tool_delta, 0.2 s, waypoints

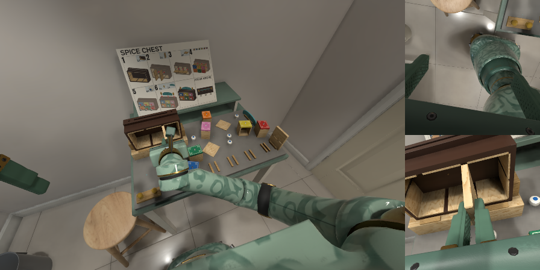R -137 399 328, -32 41 85, 94 0 35, 8. L -327 220 69, 0 100 0, 96 0 27, 110. Base. Head -16 48. Camera 1346, 0 74 67, 100 0 0

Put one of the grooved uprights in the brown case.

R503500507500496500492 L501500500 B500500500 E501500
